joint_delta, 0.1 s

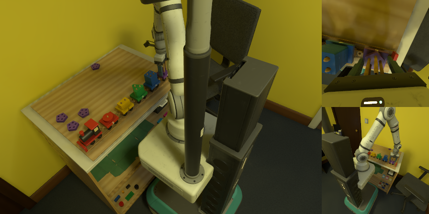R joints 39 26 123 0 31 -56, 396 -269 836, 0 0 -100, 31 -95 0, 70. Torso joints 444. Base. Camera -268 459 1620, 47 -48 -74, -77 -63 -9

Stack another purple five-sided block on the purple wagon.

R500475496500528500500 B500500500
